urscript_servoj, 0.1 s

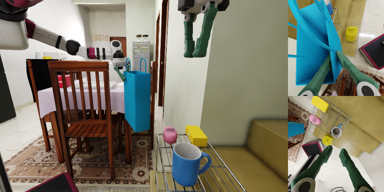R joints 35 81 40 -119 107 -12, 369 -610 685, 0 0 -100, -49 -87 0, 22. L joints 64 -13 30 -142 81 -85, 488 -173 566, -12 -58 -80, -95 30 -8, 2. Torso joints 754. Camera 51 -762 663, 68 69 -26, 71 -70 1
servoj([0.6028, 1.4215, 0.7033, -2.0718, 1.8686, -0.2033]) # right
rq_move(199) # right
servoj([1.1210, -0.2260, 0.5310, -2.4759, 1.4101, -1.4879]) # left
rq_move(251) # left
set_torso([0.754])

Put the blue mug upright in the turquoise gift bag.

servoj([0.6072, 1.4279, 0.7078, -2.0696, 1.8780, -0.2007]) # right
servoj([1.1129, -0.2256, 0.5683, -2.4805, 1.4339, -1.4720]) # left
rq_move(255) # left
set_torso([0.729])
